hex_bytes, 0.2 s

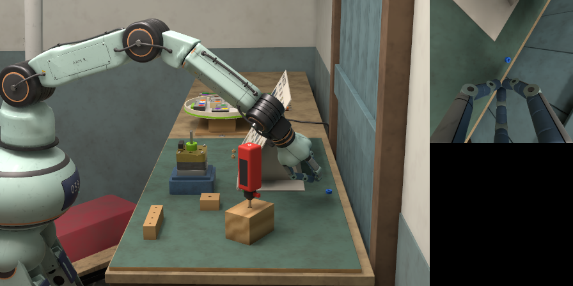R 248 606 1651, 53 78 32, 83 -56 -1, 4, tips 0 -10 146, 9 5 147, -9 5 147. Base. Camera 693, -1 29 96, 100 2 0

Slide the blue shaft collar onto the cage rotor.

89D8789287DF81D78BF97800800800800800800800800800800800800
